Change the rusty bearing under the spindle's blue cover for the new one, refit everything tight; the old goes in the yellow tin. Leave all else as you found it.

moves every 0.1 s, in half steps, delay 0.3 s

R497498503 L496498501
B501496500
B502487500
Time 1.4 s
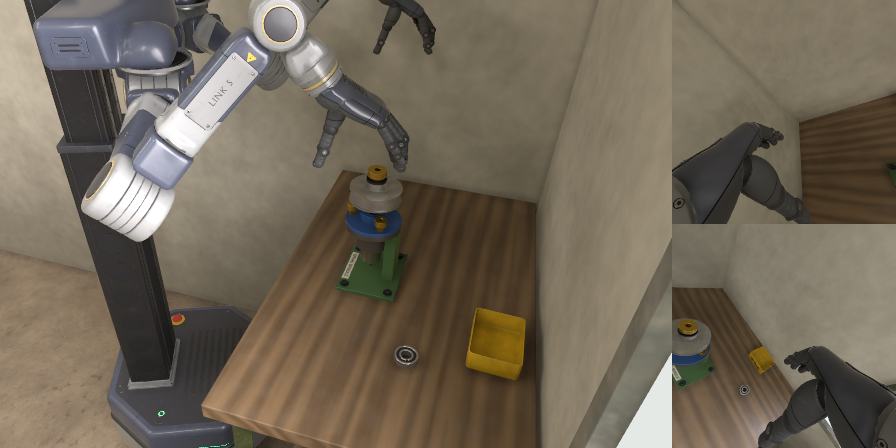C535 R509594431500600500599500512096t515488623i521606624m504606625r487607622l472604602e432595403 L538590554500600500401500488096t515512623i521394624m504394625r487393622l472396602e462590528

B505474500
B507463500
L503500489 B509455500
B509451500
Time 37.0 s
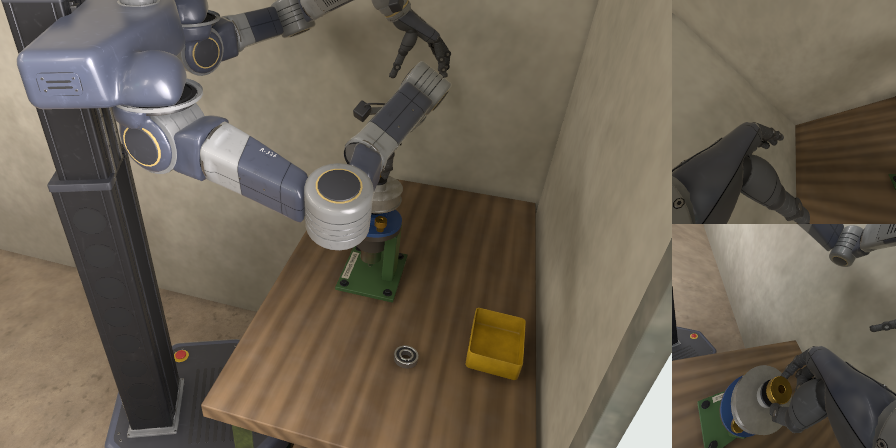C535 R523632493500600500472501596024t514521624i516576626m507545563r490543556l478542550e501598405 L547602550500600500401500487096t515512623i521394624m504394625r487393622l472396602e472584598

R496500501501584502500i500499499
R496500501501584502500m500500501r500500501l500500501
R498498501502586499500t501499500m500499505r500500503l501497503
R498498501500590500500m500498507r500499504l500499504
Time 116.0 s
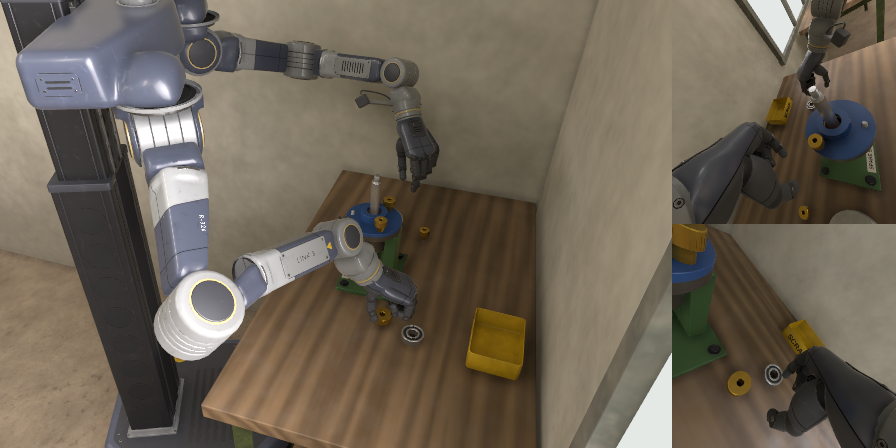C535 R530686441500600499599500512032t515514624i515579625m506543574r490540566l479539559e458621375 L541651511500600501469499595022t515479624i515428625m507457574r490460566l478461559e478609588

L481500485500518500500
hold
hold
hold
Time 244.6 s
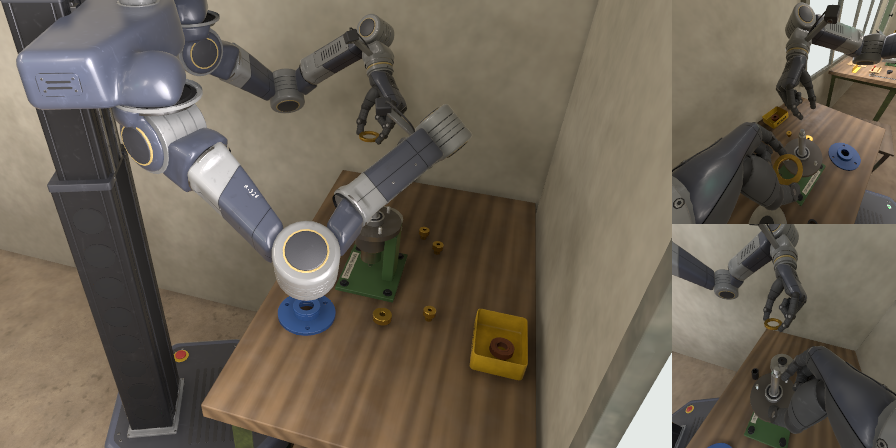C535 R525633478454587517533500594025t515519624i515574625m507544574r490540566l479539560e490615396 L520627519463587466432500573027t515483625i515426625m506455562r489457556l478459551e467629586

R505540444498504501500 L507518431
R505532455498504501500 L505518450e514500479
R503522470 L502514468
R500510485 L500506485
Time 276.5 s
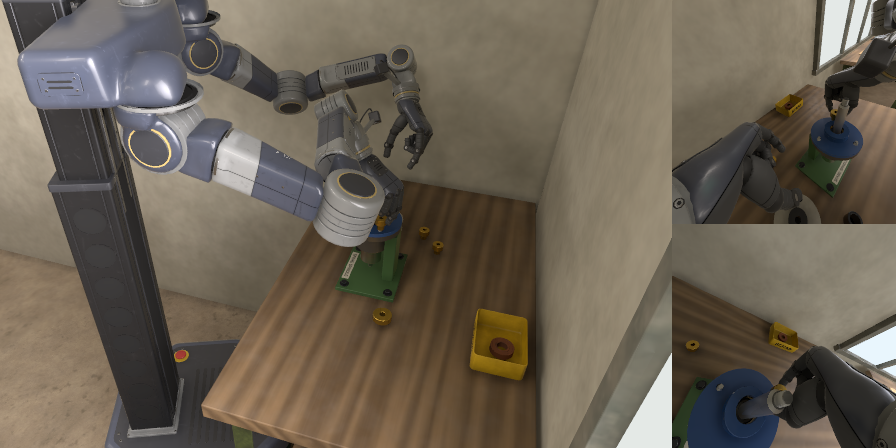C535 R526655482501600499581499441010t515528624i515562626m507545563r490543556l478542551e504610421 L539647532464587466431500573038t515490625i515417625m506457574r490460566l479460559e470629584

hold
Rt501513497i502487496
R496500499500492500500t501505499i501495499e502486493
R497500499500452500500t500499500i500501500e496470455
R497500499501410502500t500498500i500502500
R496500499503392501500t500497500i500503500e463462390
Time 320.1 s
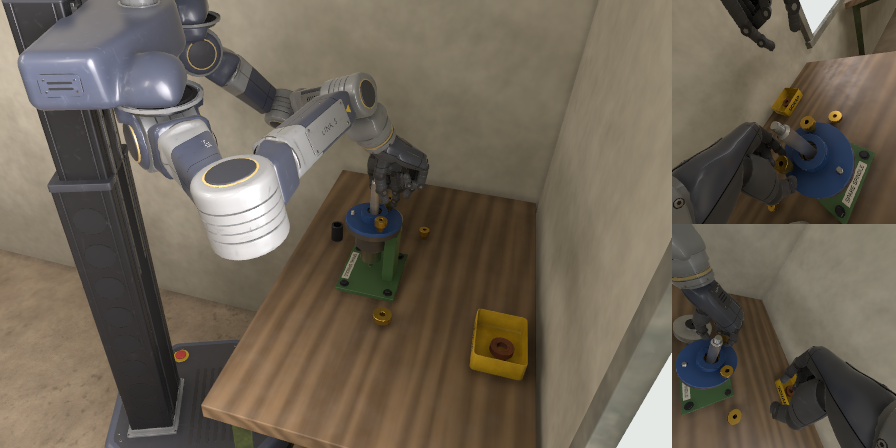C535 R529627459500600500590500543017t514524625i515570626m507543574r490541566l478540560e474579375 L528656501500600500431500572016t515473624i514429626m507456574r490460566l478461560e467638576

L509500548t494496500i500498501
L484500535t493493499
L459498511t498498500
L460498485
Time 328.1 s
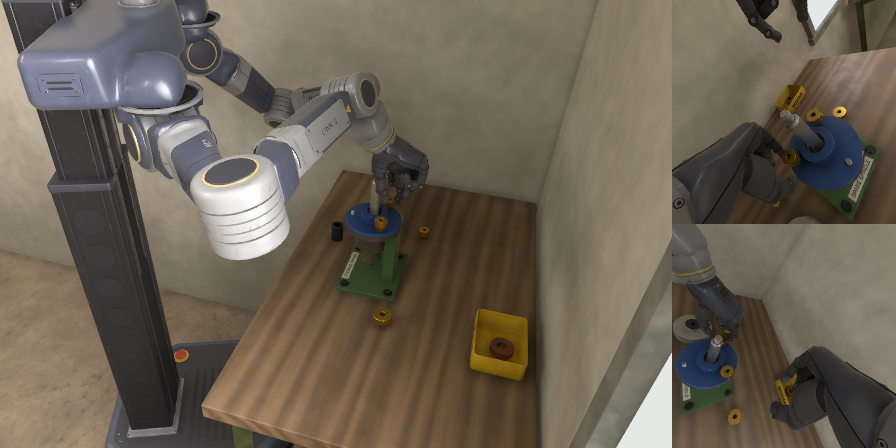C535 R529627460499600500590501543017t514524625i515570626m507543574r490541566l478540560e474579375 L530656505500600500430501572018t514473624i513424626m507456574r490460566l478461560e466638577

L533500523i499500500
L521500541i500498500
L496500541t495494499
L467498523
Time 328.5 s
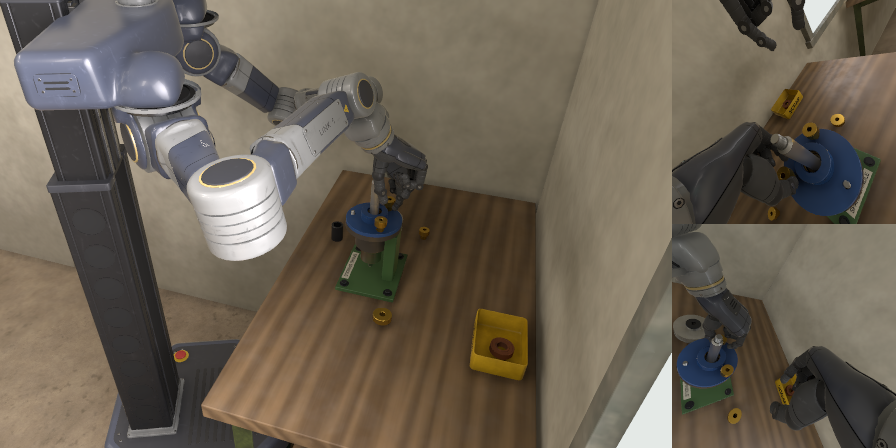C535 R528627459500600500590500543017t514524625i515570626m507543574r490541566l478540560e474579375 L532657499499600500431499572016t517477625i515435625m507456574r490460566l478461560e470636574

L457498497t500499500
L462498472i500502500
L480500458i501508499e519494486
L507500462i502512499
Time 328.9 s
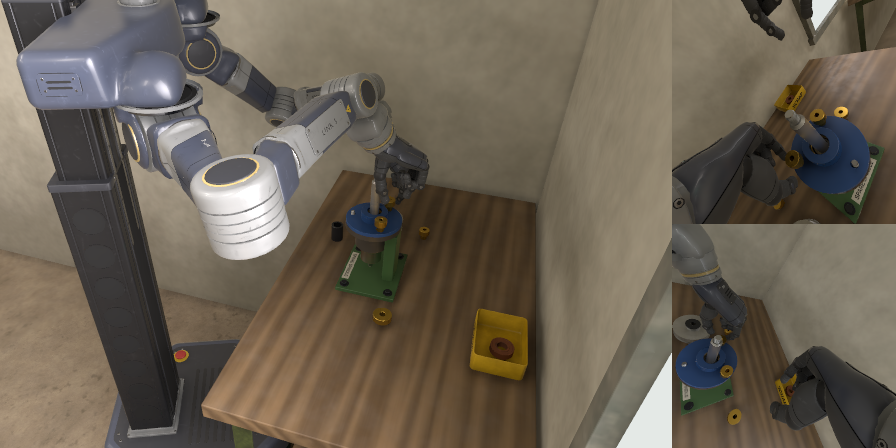C535 R529627459499600500590501543017t514524625i515570626m507543574r490541566l478540560e474579375 L532657506500600500431500572015t515474624i515431626m507456574r490460566l478461560e467638577

L532498488i501505499
L540500513i500501500
L525500534i500499500
L507500542t493495499
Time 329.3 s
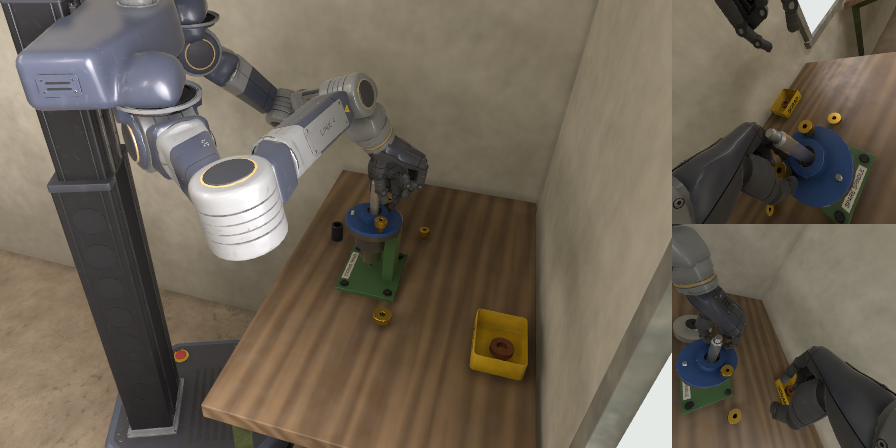C535 R528627459500600500590500543017t514524625i515570626m507543574r490541566l478540560e474579375 L529657499500600500431500572014t515474624i515432625m507456574r490460566l478461560e469637575

L491500518t492493499
L479500488500494500500t498498500
L482498483500472500500
L491498492500448500500t501501500
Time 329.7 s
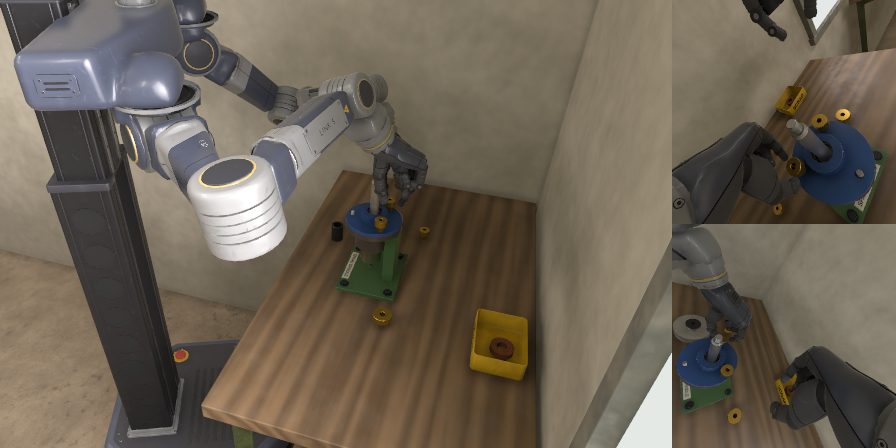C535 R529627459500600500590500543017t514524625i515570626m507543574r490541566l478540560e474579375 L534657504499600500431500572015t516475625i515433625m507456574r490460566l478461560e469636576

L496498499500438500500e502508480
L499498503499442498500
L499498503499466498500
L498500501500490500500
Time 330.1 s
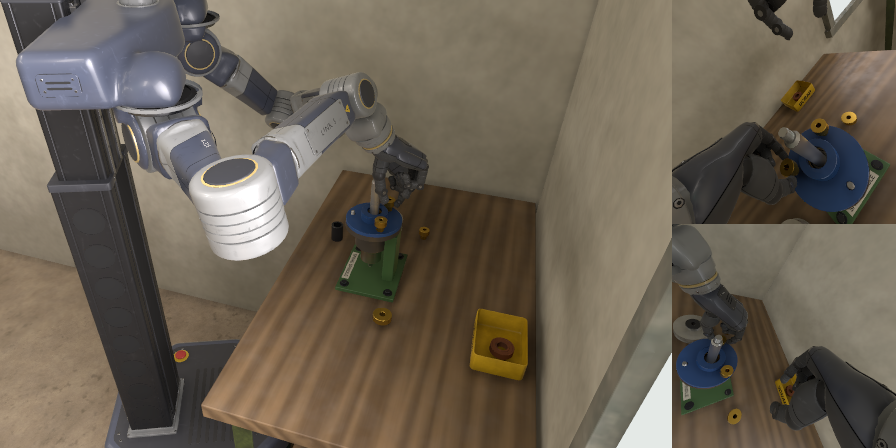C535 R529627459500600500590500543017t514524625i515570626m507543574r490541566l478540560e474579375 L531657502499600500417500556014t514473625i515433625m507456574r490460566l478461560e468639573

hold
hold
Lt500495500i500504500
hold
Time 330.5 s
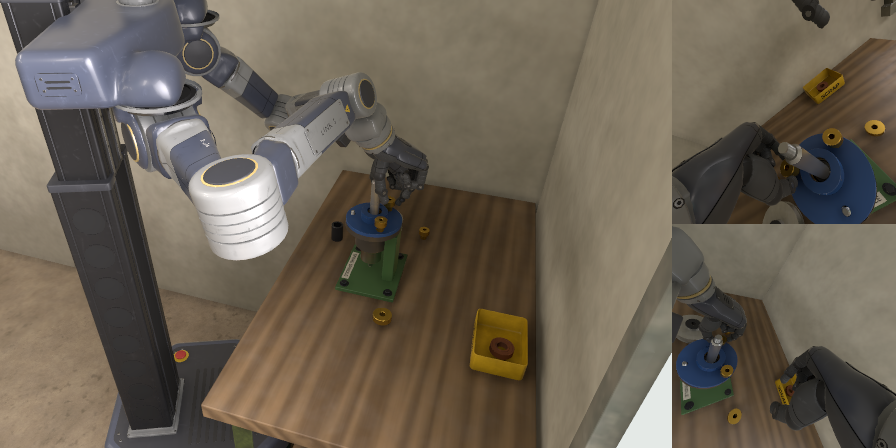C535 R529627459500600500590500543017t514524625i515570626m507543574r490541566l478540560e474579375 L532657502500600499405500531014t515474624i515433625m507456574r490460566l478461560e468640570

Lt500495500i500504500
Lt501495499i501505499
L498498501500502500500t502483495i503516495m500500498r500500498l500500498
Lt503473489i504526489m500500497r500500497l501500497
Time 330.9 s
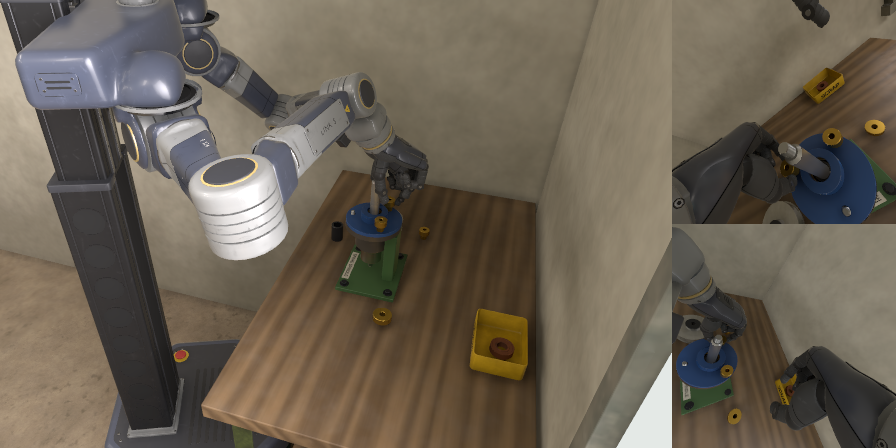C535 R529627459500600500590500543017t514524625i515570626m507543574r490541566l478540560e474579375 L531657502500600499405500531011t515471625i515435626m507456574r490460566l478461560e469640570

L498498501500502500500t503470487i505529487m500500497
Lt503469487i506529487m500500497r500500497l501499497
L498498501500504500500t503470488m500500497r500500497
L498498501500510500500m500500497l500500498
L498498501500530500500m500500497r500500497l500500498
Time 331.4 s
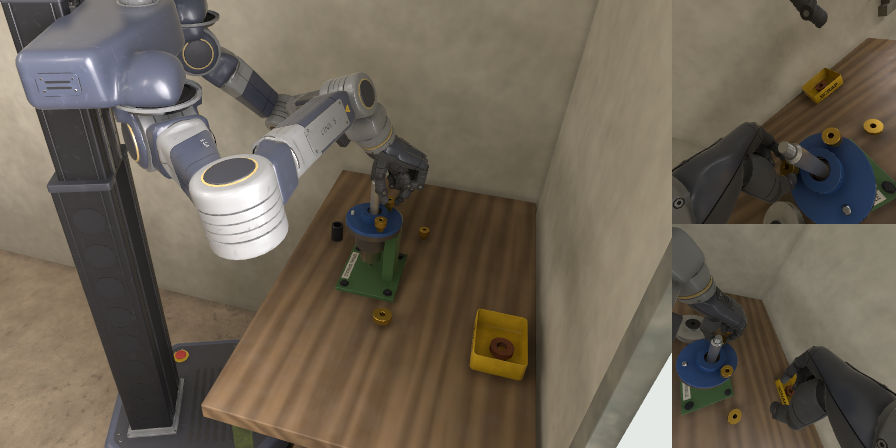C535 R529627459500600500590500543017t514524625i515570626m507543574r490541566l478540560e474579375 L531657502499600500406500533008t515469624i515437625m507456571r490460563l479461557e469640570

L498498501500552500500
L496498499500562500500t501470487m500500497r500499497l500499498
L496498499500560500500t498470487m500500497l500499498e507482521
L495498497498538501500t495471488
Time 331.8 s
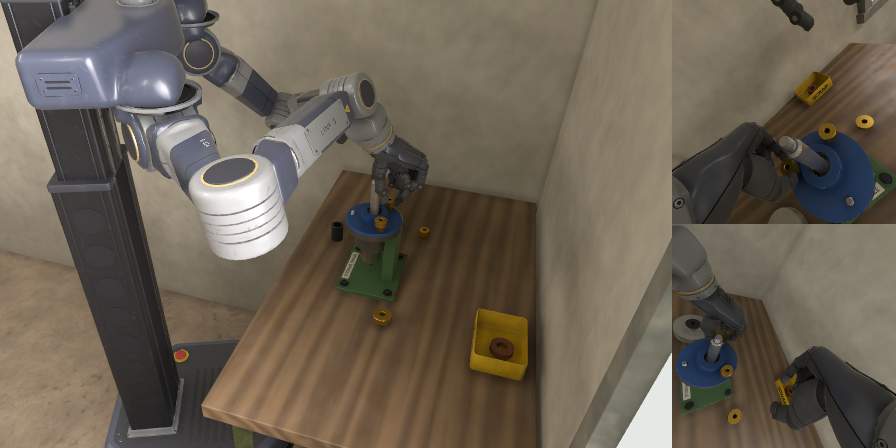C535 R529627459500600500590500543017t514524625i515570626m507543574r490541566l478540560e474579375 L532657502499600500412499548008t518469624i515437625m507456567r490460560l479460554e468639572

Li506530487m500499498r499499498l500499498
hold
Lt492471488
L498498501500500500500
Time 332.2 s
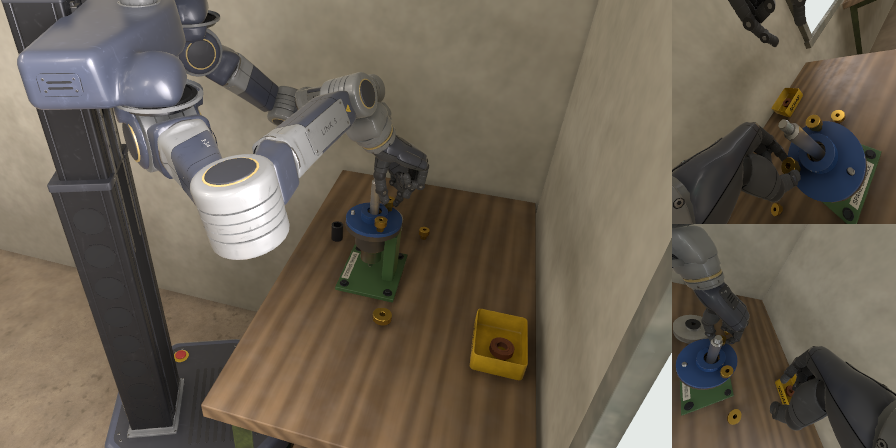C535 R529627459500600500590500543017t514524625i515570626m507543574r490541566l478540560e474579375 L532657503499600500433500574008t522469624i515436625m507456564r490459557l478459552e469637576

hold
Lt491471487r500499500
hold
Lt492475490i505527489
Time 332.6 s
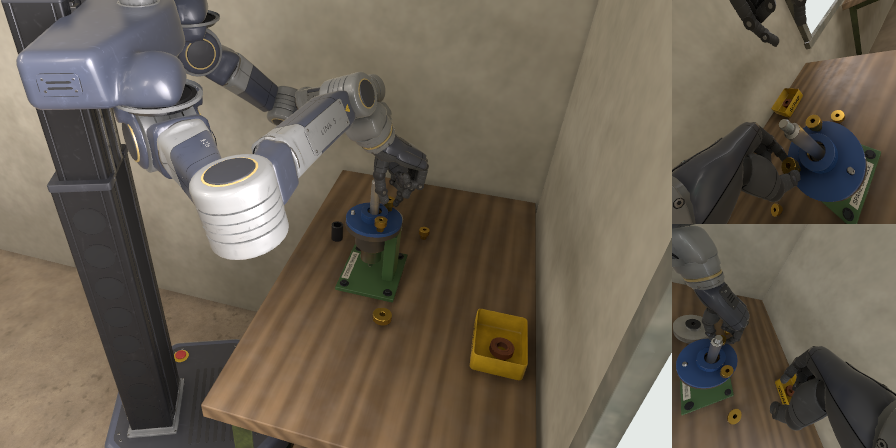C535 R529627459500600500590500543017t514524625i515570626m507543574r490541566l478540560e474579375 L532657503499600500433500574008t522469624i515436625m507455563r490458556l478458551e469637576

L495498497500498500500t496489497i502512497
L494498495500494500500t500501500i500499500r500501500
L494500495500488500500t500502500i500498500
L495500497500480500500t500503500i500497500
L496498499500476500500t501503500i500497500
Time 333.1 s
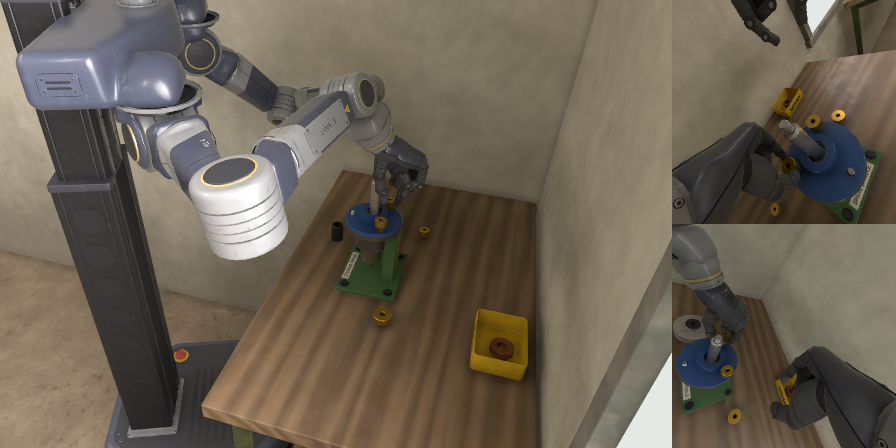C535 R529627459500600500590500543017t514524625i515570626m507543574r490541566l478540560e474579375 L532657503499600500432500573009t522469624i515436625m507455563r490458556l478458551e469637576

L496500501500474500500i500497500
L499500503500482500500t498503500i500499500m500501504r500500503l500501503
Lt495502500m500502507r500501504
Lm499502508r500501507l501502506
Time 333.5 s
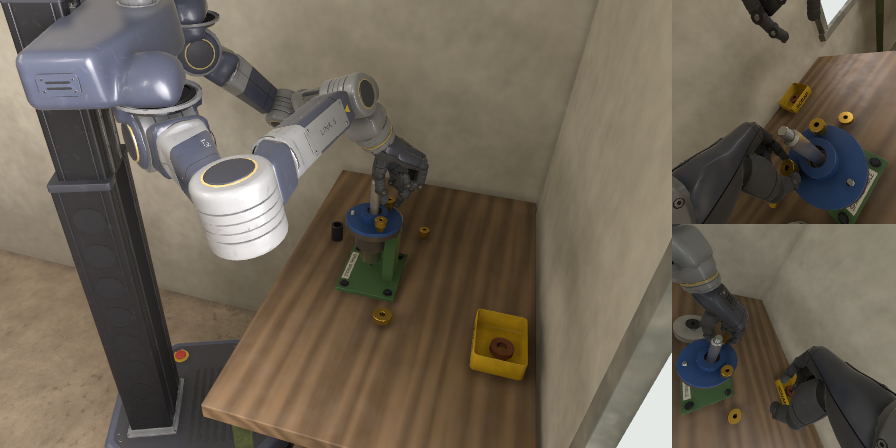C535 R529627459500600500590500543017t514524625i515570626m507543574r490541566l478540560e474579375 L531657502500600499422500563014t521472624i515433625m507455563r490458556l478458551e468638575

Lt496501500m499500503l500501503
Lt497502500i500498500m500500502r500500503
L496486501t498504500i500497500m500500502r500500502l500500502
L498468501t499503500i500497500m500500502r500500502
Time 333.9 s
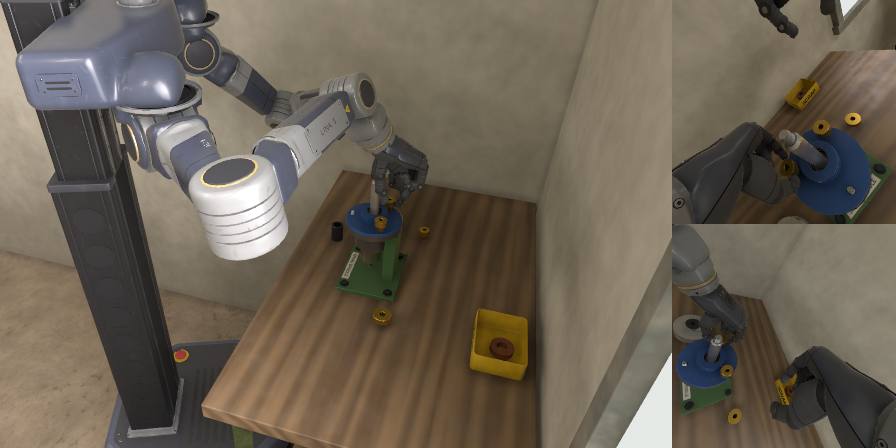C535 R529627459500600500590500543017t514524625i515570626m507543574r490541566l478540560e474579375 L532657502499600499417500556016t518475624i515431626m507457569r490459560l478460554e468639574

L507462508500494500500m500500502r500500502
L519468521500488500500m500499502r500500502l501500502
L537494539500480500500
L553524555500472500500e495498510
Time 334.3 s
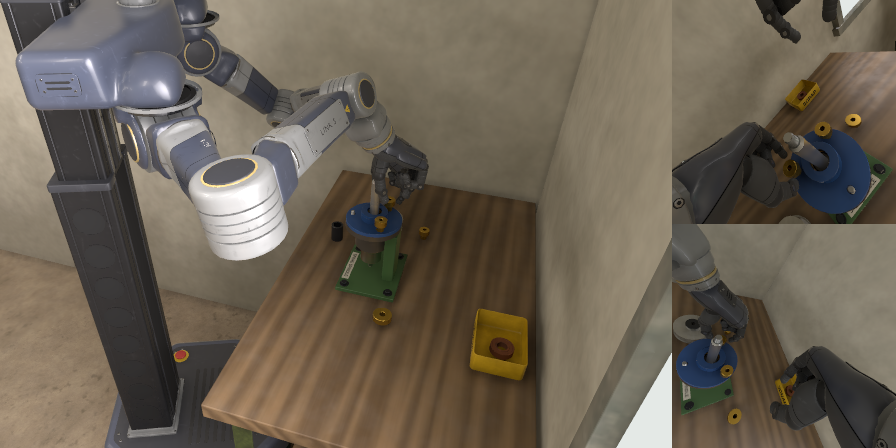C535 R529627459500600500590500543017t514524625i515570626m507543574r490541566l478540560e474579375 L532653502500600500417500556020t515478624i515429626m506457572r490460564l478460557e469637574

L557544560499466498500l500501501
L553552555501464497500
L544556545502464499500
L534556535500464500500
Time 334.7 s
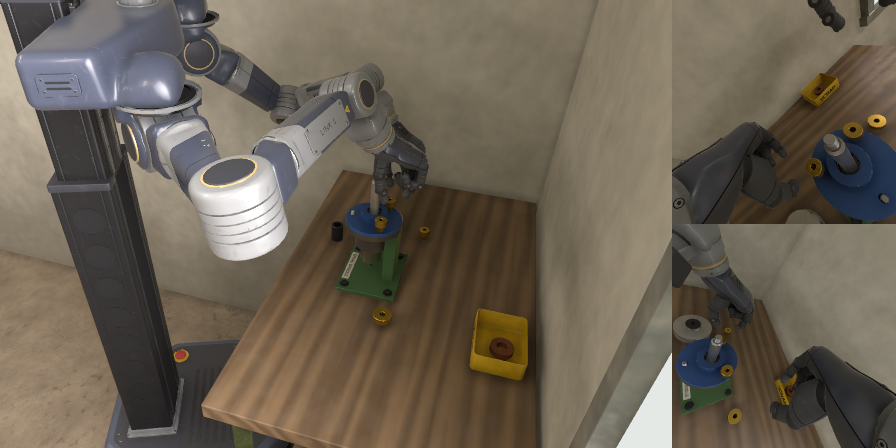C535 R529627459500600500590500543017t514524625i515570626m507543574r490541566l478540560e474579375 L540652510499600500410499543021t515478624i515428626m506456574r490460566l479460559e471635575

L528554529499464498500
L522554524501464497500
L519554521502464499500e501510483
L516556518500464500500e503508482
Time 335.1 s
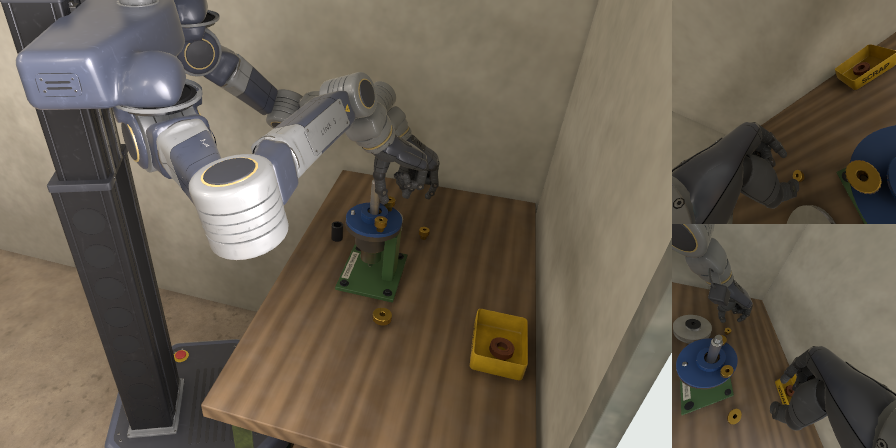C535 R529627459500600500590500543017t514524625i515570626m507543574r490541566l478540560e474579375 L550665520499600500401499517021t515478624i515428626m506456574r490460566l478461560e468639573

L516554518499464498500
L516554516501466497500
L513548515502470499500
L510536512500476500500
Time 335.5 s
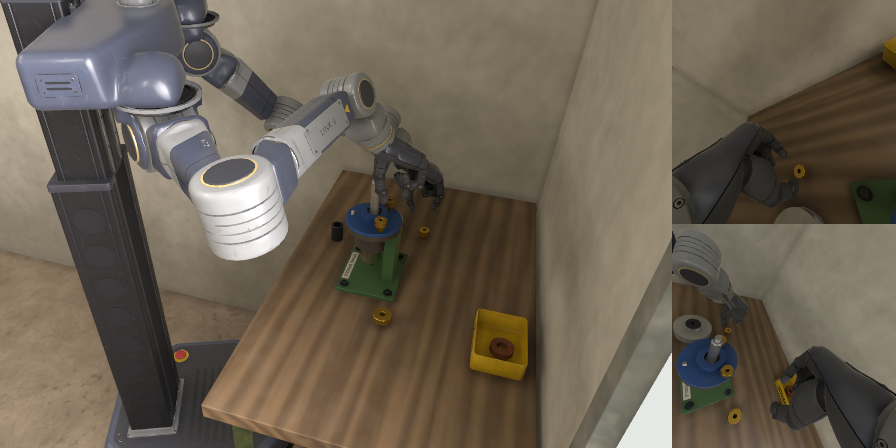C535 R529627459500600500590500543017t514524625i515570626m507543574r490541566l478540560e474579375 L556677525499600500401499489021t515478624i515428626m506456574r490460566l478461560e468642569

L504520507500484500500
hold
L499500503
hold
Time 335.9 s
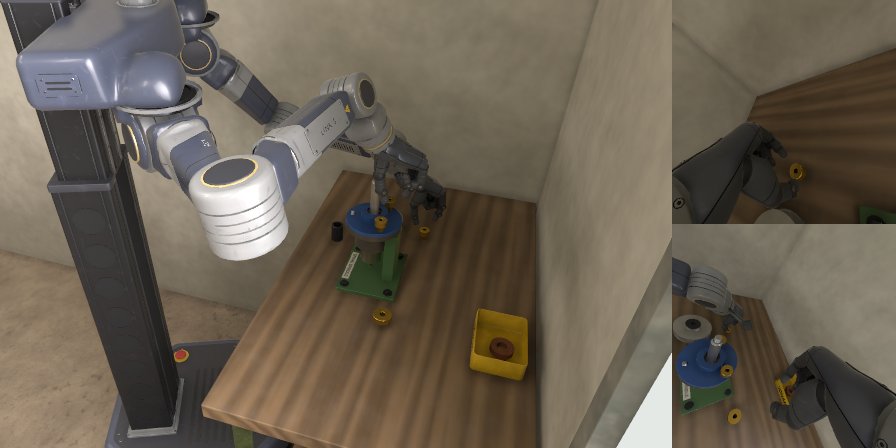C535 R529627459500600500590500543017t514524625i515570626m507543574r490541566l478540560e474579375 L559688528500600500406500466021t515478624i515428626m506456574r490460566l478461560e469643564

hold
L498506501
L499516503499502498500
L499522503
L499522503
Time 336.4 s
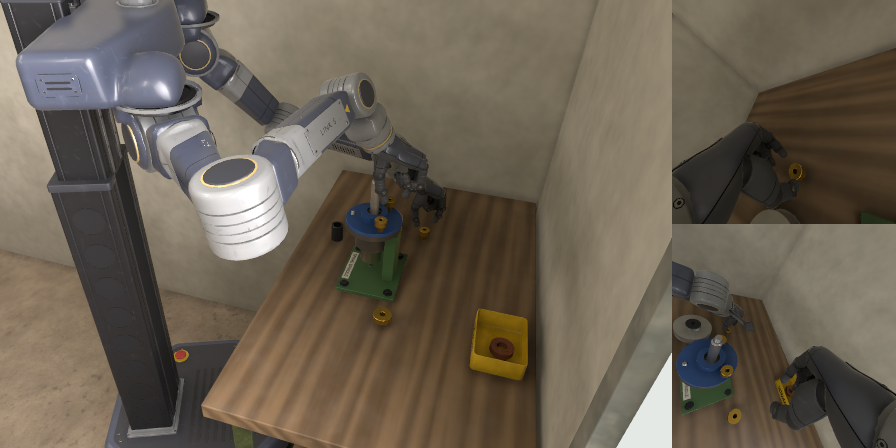C535 R529627459500600500590500543017t514524625i515570626m507543574r490541566l478540560e474579375 L559689528499600500407500464021t515478624i515428626m506456574r490460566l478461560e469643564

L498520501
L498516501
L498510501
hold
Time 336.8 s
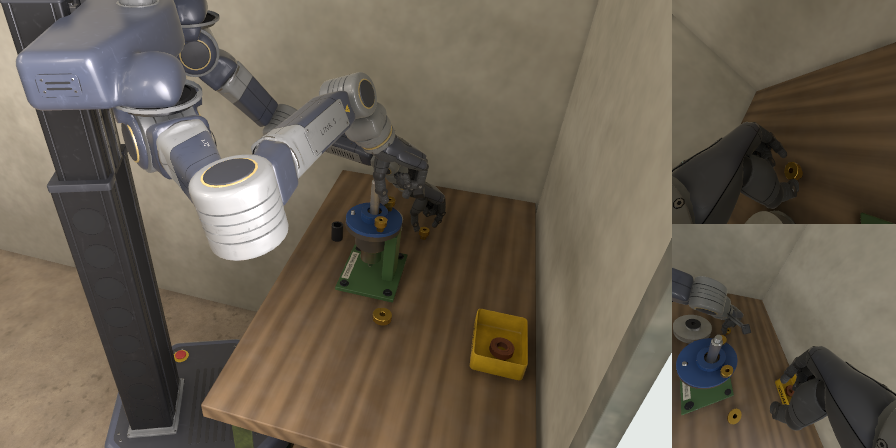C535 R529627459500600500590500543017t514524625i515570626m507543574r490541566l478540560e474579375 L560694529500600500407500464021t515478624i515428626m506456574r490460566l478461560e468644563

hold
hold
Lt500495500i500506500
hold
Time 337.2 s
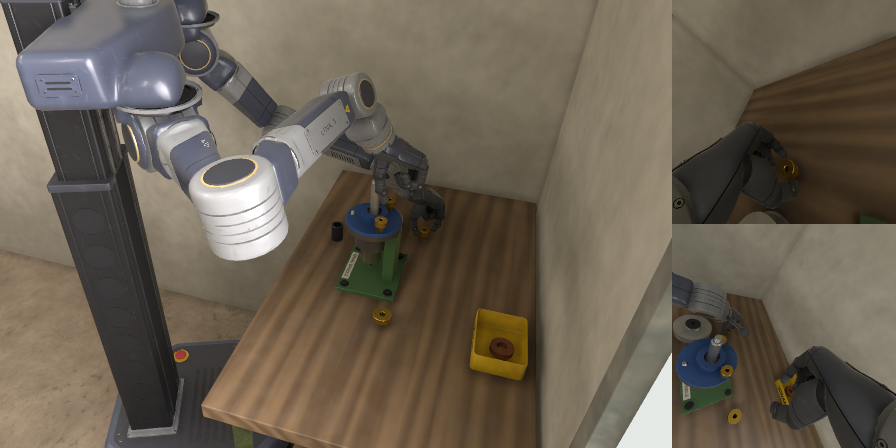C535 R529627459500600500590500543017t514524625i515570626m507543574r490541566l478540560e474579375 L560696529500600500407500464021t515478624i515428626m506456574r490460566l478461560e468645563

Lt500495500i500506500
Lt500496500i500506500
Lt499496500i500506500
Lt500501500i501506500
Lt500498499i500504499
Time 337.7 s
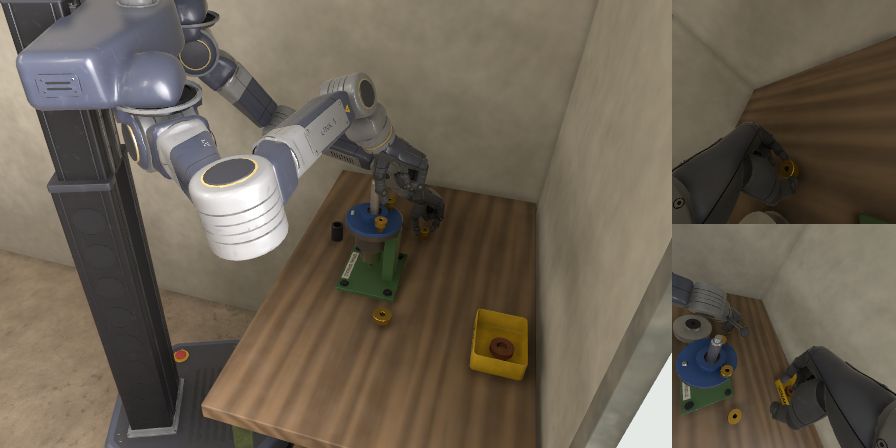C535 R529627459500600500590500543017t514524625i515570626m507543574r490541566l478540560e474579375 L560696529500600500407500464014t515474624i515434626m506456574r490460566l478461560e468645563

Lt501491498i501508498m500500499r500500498l500499498
Lt502484496i502511496m500500497r500500497l501500497
Lt501483496i502513496l501499497
Lt501484496i502515495m500500497r500500497l501499497
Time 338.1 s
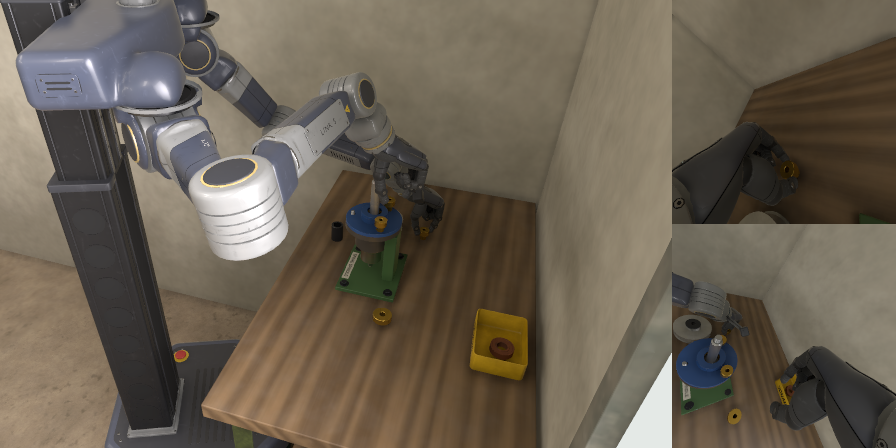C535 R529627459500600500590500543017t514524625i515570626m507543574r490541566l478540560e474579375 L560696529500600500407500464012t515474624i515438626m506456574r490460566l478461560e468645563

Lm500500497r500500497
Lm500500497l500500498
Lm500500497r500500497l500500498
hold
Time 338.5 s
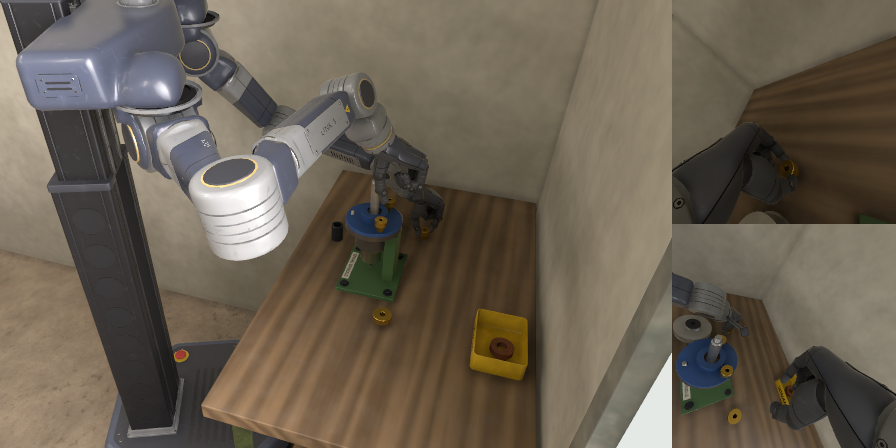C535 R529627459500600500590500543017t514524625i515570626m507543574r490541566l478540560e474579375 L560696529500600500407500464010t515472624i515438626m507456571r490460562l479460556e468645563

L498498501m500500497r500499497l500499498e509490508
Le516478518
L498498501m500500497r500499498l500499498e520470525
Le522468524
L498498501m500499498r500499498l500499498e524466524
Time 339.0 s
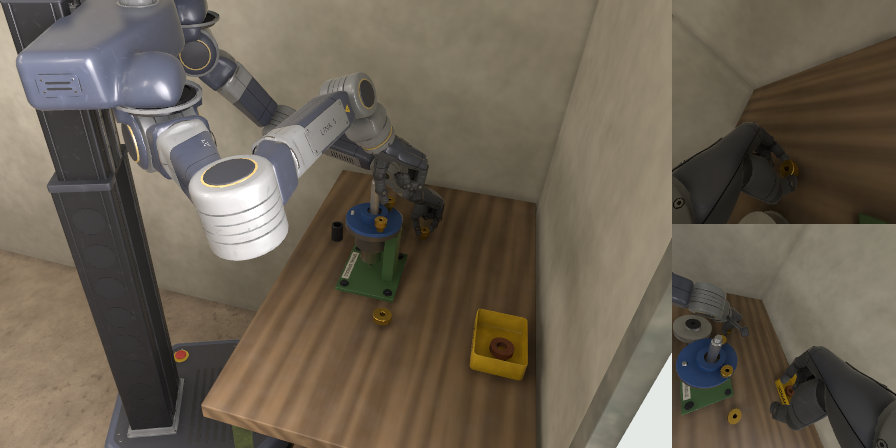C535 R529627459500600500590500543017t514524625i515570626m507543574r490541566l478540560e474579375 L559696529500600500407500464010t515472624i515438626m507456567r490460559l479460553e468644563

Le526462521
Le524460517
Lm500500499r499499499e521464514
hold
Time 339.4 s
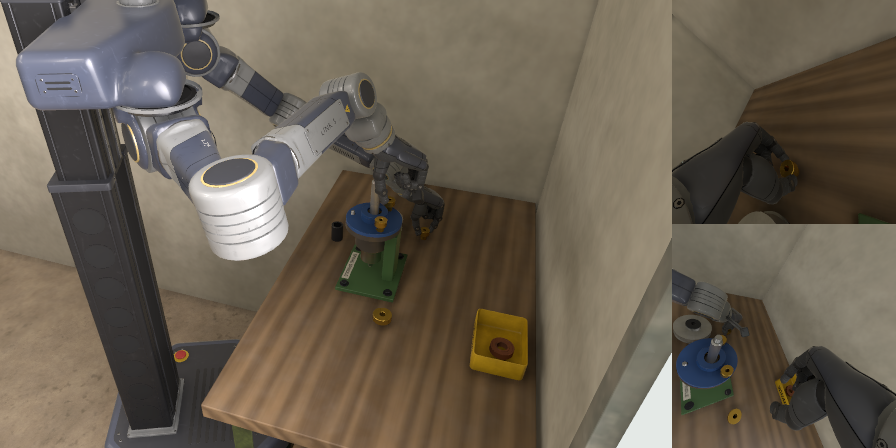C535 R529627459500600500590500543017t514524625i515570626m507543574r490541566l478540560e474579375 L560696529500600500407500464010t515472624i515438626m507456564r490459557l478459551e473637569

hold
hold
R498484492 L496484501
R500468481 L494466502500496500500
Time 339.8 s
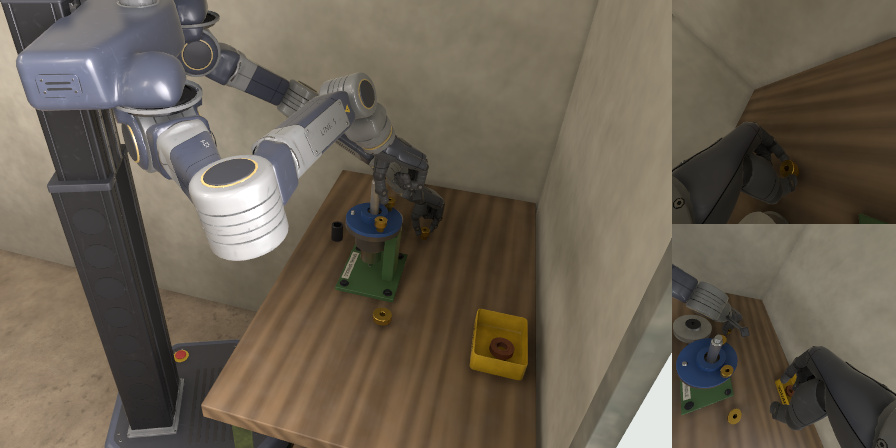C535 R529627459500600500590500543017t514524625i515570626m507543574r490541566l478540560e474579375 L560696529500600500407500464010t515472624i515438626m507455563r490458556l478458550e477630572

R502452472 L486450502500488500500e505484509
R502444466 L476438503500480500500e506482511
R501440464 L466424505500474500500e506482511
R502442466e489512493 L462414506500468500500e509482508
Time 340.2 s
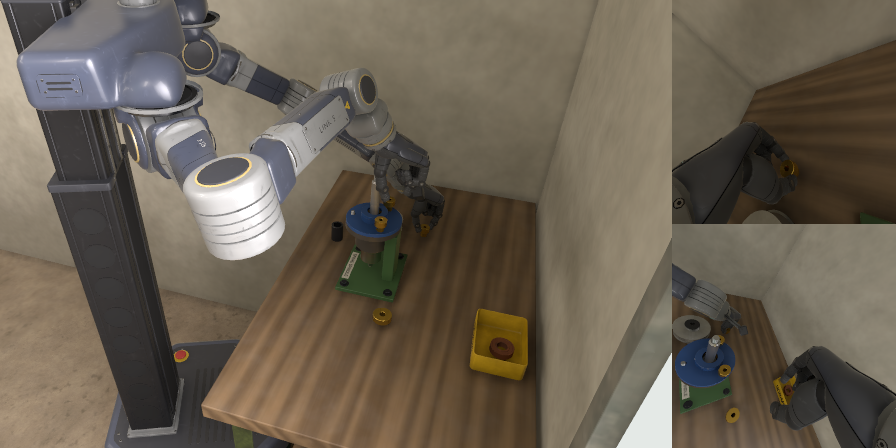C535 R529624457500600500590500543017t514524625i515570626m507543574r490541566l478540560e472578374 L559693529500600500407500463010t515472624i515438626m507455563r490458555l478458550e477630573

R502454474e499520496 L460410506500466500500e513478502
R501470483 L459408504500466500500e516476497
R499484492 L459408504500466500500e518474492
L458410505501466502500e522472489
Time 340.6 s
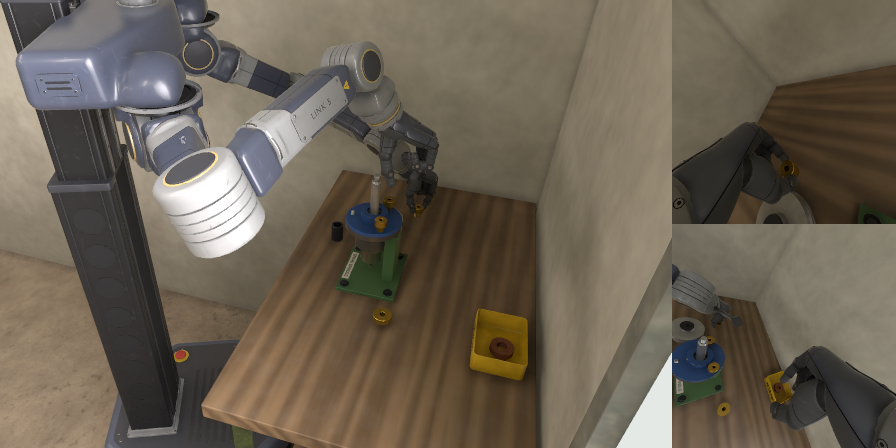C535 R530611449500600500590500543017t514524625i515570626m507543574r490541566l478540560e467577372 L553677530501600500416501446010t515472624i515438626m507455563r490458555l478458550e478626575

L456414499501466502500e524474482
L455424489498466501500e534438489
L449444470498466501500e546376498
L442466455501466502500e546356481
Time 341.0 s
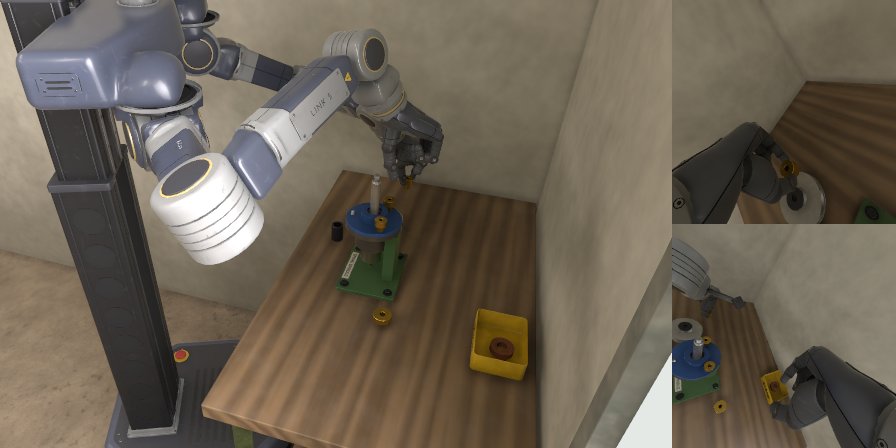C535 R530607447500600500590500543017t514524625i515570626m507543574r490541566l478540560e466577371 L544657531501600500432501426010t515472624i515438626m507455563r490458555l478458550e482620575

L438492442501468502500e537390457
L438512429501472502500e530432436
L440522423501474502500e527458420
L442526424498476501500e523478419
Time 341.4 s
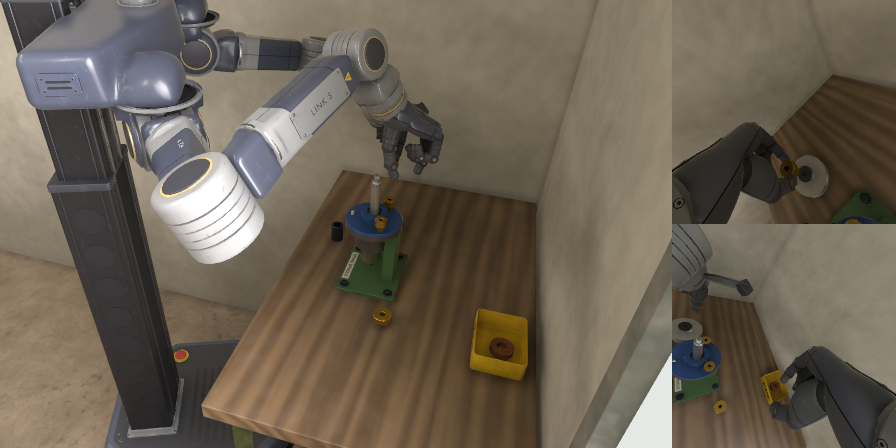C535 R530607447500600500590500543017t514524625i515570626m507543574r490541566l478540560e466577371 L533645525501600500453501411010t515472624i515438626m507455563r490457555l478458550e490599572

L446524429498478501500e514490426
Re503498503 L454520439498480501500e509494430
L463516455499486503500e505494448
L474510470501492502500e501486464
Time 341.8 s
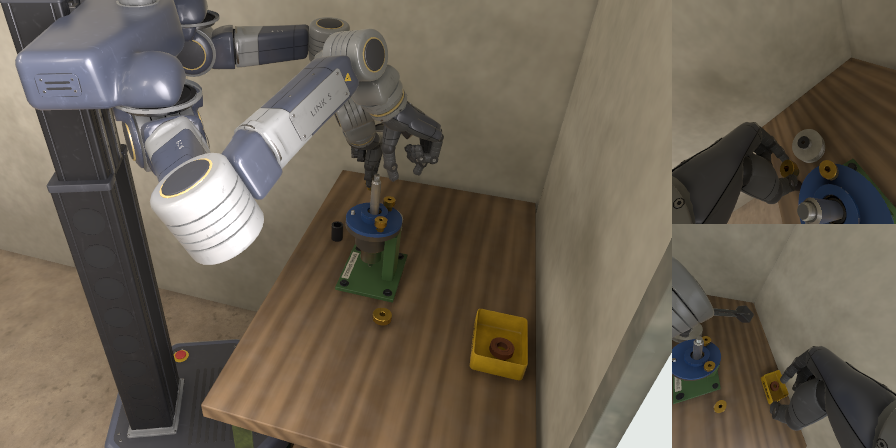C535 R530607447500600500590500543017t514524625i515570626m507543574r490541566l478540560e466577371 L520649509501600501472501404010t515472624i515438626m507455563r490457555l478458550e496588556

L487504485500496500500e500490481
Le500498494
hold
hold
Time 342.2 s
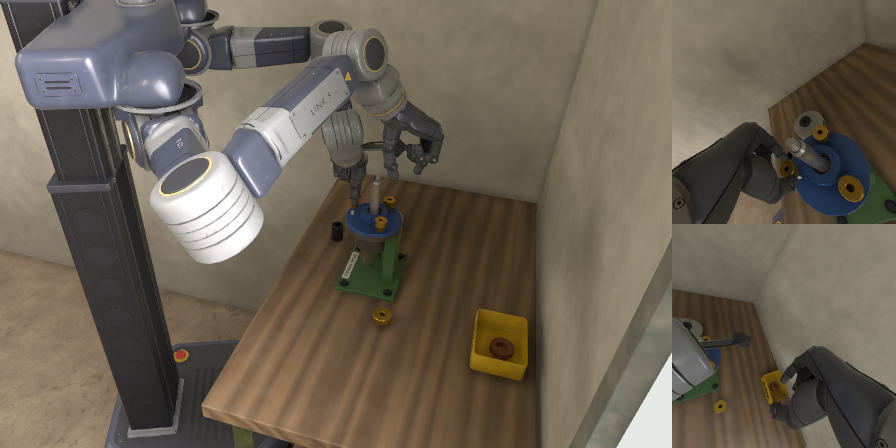C535 R530607447500600500590500543017t514524625i515570626m507543574r490541566l478540560e466577371 L512653498500600501483501401010t515472624i515438626m507455563r490457555l478458550e497586544

L497500503
L497500503498500501500e499492504
L497502505e499488504
L499502504e499488498
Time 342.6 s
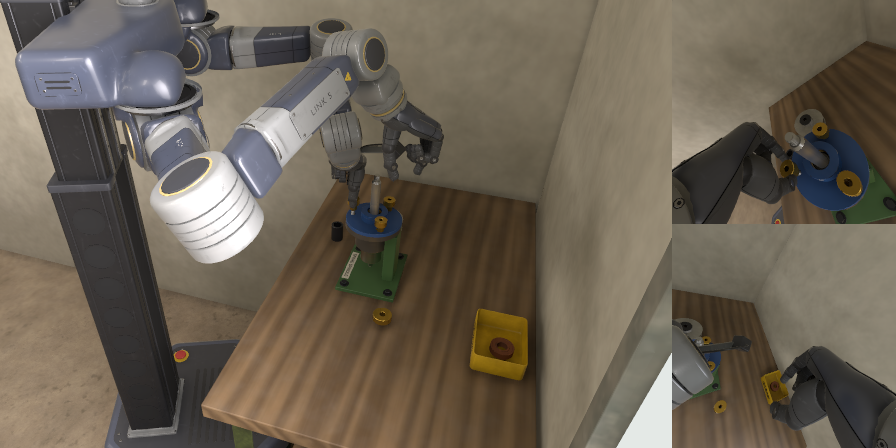C535 R530607447500600500590500543017t514524625i515570626m507543574r490541566l478540560e466577371 L511653497500600501484501401010t515472624i515438626m507455563r490457555l478458550e497586543

L497502505e499488498
L497502503e499484496
L499502503e499486496
L498504501e499488496
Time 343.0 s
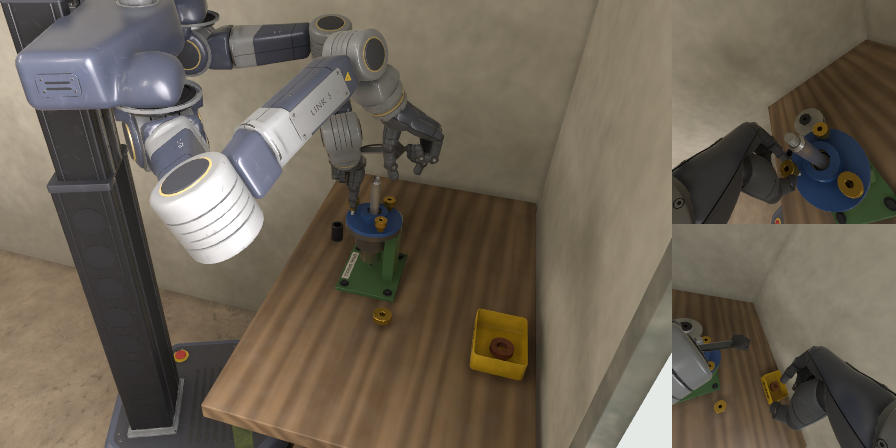C535 R530607447500600500590500543017t514524625i515570626m507543574r490541566l478540560e466577371 L511654498500600500484500401010t515472624i515438626m507455563r490457555l478458550e497584543

Le498484494
L497502503
L497504503e499490496
L499504503e498486494
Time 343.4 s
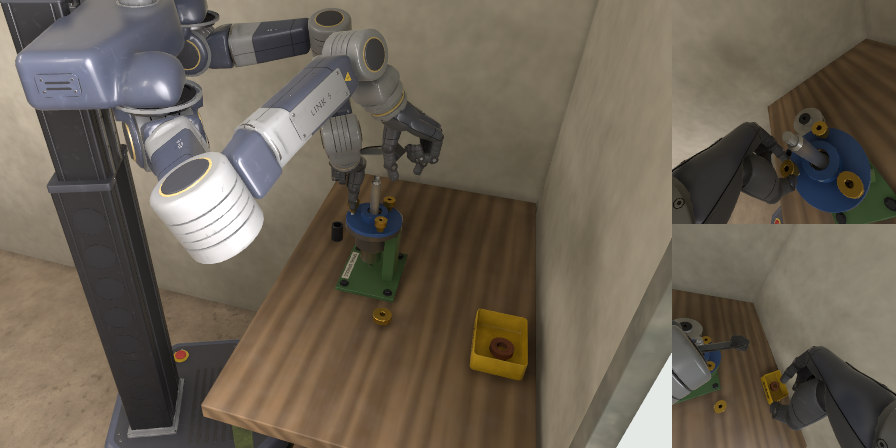C535 R530607447500600500590500543017t514524625i515570626m507543574r490541566l478540560e466577371 L511655498500600500484500401010t515472624i515438626m507455563r490457555l478458550e496581542

L499504503500498500500e498488494
L497498503e501508504
L497498503500500500500
hold
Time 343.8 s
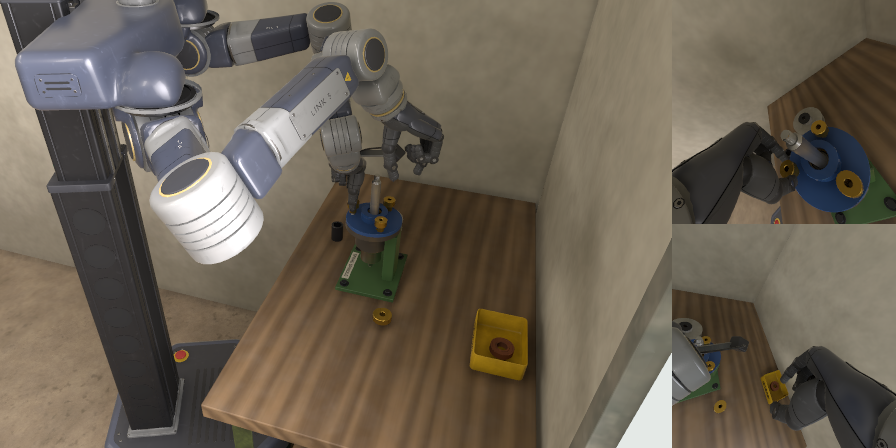C535 R530607447500600500590500543017t514524625i515570626m507543574r490541566l478540560e466577371 L511656498500600500484500401010t515472624i515438626m507455563r490457555l478458550e496578541

hold
hold
hold
L499500503500506500500
L499500503500516500500e497480497
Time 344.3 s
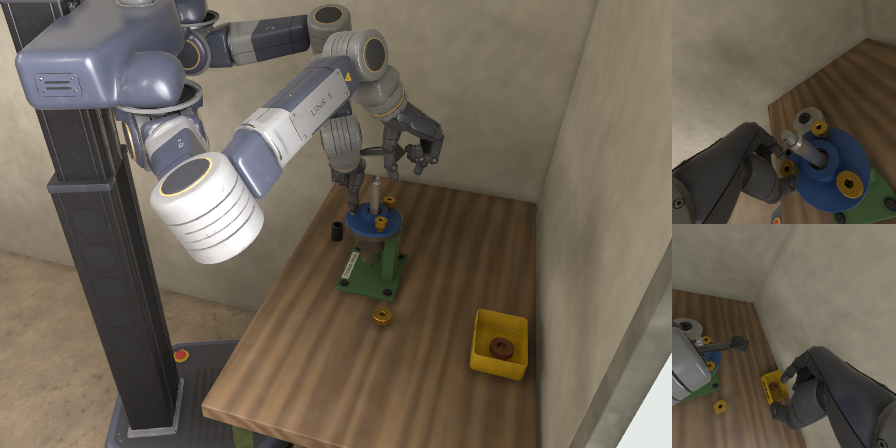C535 R530607447500600500590500543017t514524625i515570626m507543574r490541566l478540560e466577371 L511655498500600500485500401010t515472625i515438626m507455563r490457555l478458550e496579541

L499500504498544501500e493460504
L499500504500572500500
L499500504500584500500
L501500502500586500500
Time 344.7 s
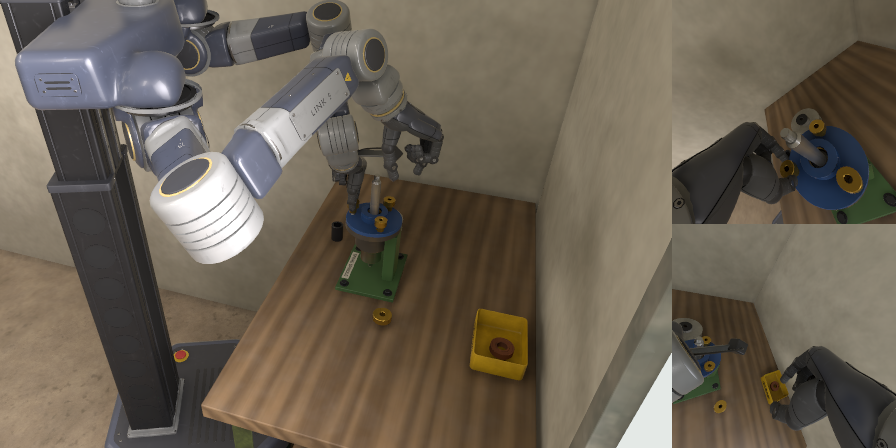C535 R530607447500600500590500543017t514524625i515570626m507543574r490541566l478540560e466577371 L511656498500600500474500403010t516472625i515438625m507455563r490457555l478458550e496577541

L501498502500586500500
L501496502499580498500e485476553
L499496503499550498500
hold
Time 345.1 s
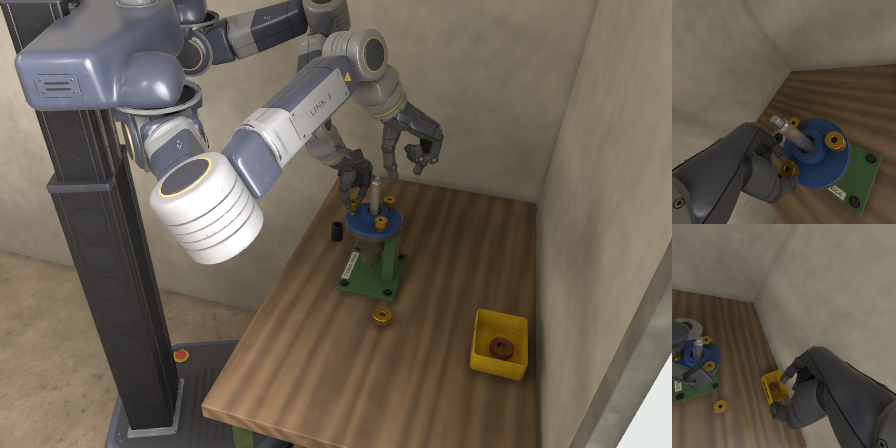C535 R530607447500600500590500543017t514524625i515570626m507543574r490541566l478540560e466577371 L512656498499600500422499437010t517472625i515439625m507455563r490457555l478458550e494570548

hold
L499496503500500500500
hold
L501494502t497484495i502513496r500499500
